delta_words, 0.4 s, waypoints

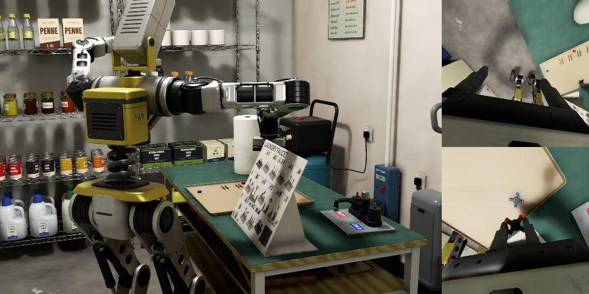R 165 447 1837, -1 100 1, 97 1 -25, 31. L -312 172 2227, 0 100 0, 91 0 -41, 110. Base. Camera 581, 0 19 98, 100 2 0

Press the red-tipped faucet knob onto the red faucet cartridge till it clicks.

R right 146 up 21 near 34 cw 9 close 31 L right 0 B500500500
